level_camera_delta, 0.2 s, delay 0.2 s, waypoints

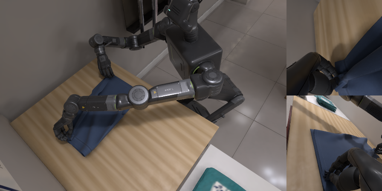R -259 912 828, 19 97 -16, 23 -20 -95, 0, tips 14 45 121, 21 58 126, 4 56 125, -13 54 122, -27 53 109. L -448 915 413, 9 86 -50, 98 -17 -13, 0, tips 17 -46 121, 20 -59 126, 3 -54 124, -12 -50 122, -27 -52 109. Base. Camera 1110, -5 81 58, 100 6 0

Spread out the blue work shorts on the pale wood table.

R498501502500500500500t503519491i499484493m500493497r502494498l500501500 L500501501500500500500t502480490i500519492m501506497r500499500l500500500 B500500500
